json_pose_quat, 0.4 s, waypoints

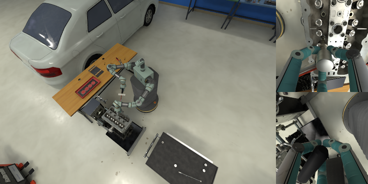R 379 -105 911, 23 -2 -97, -71 68 -18, 4, tips 0 -10 146, 9 5 147, -9 6 147. L 656 199 976, 18 5 -98, 66 73 16, 15, tips 0 21 146, 12 -5 145, -11 -6 145. Base. Camera 682 889 2515, -25 -43 -87, -78 62 -9
{"right": {"position": [0.379, -0.105, 0.911], "rotation": [0.102, -0.393, 0.912, -0.054], "gripper": 0.004, "thumb": [0.000, -0.010, 0.146], "index": [0.009, 0.005, 0.147], "middle": [-0.009, 0.006, 0.147]}, "left": {"position": [0.656, 0.199, 0.976], "rotation": [0.073, 0.363, 0.927, 0.058], "gripper": 0.015, "thumb": [0.000, 0.021, 0.146], "index": [0.012, -0.005, 0.145], "middle": [-0.011, -0.006, 0.145]}, "base": [0.000, 0.000, 0.000]}

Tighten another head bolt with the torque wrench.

{"right": {"position": [0.380, -0.105, 0.904], "rotation": [0.103, -0.392, 0.913, -0.053], "gripper": 0.001, "thumb": [0.000, -0.007, 0.145], "index": [0.009, 0.005, 0.146], "middle": [-0.009, 0.001, 0.146]}, "left": {"position": [0.657, 0.199, 0.969], "rotation": [0.074, 0.363, 0.927, 0.060], "gripper": 0.026, "thumb": [0.001, -0.014, 0.123], "index": [-0.018, 0.021, 0.114], "middle": [0.015, 0.015, 0.122]}}
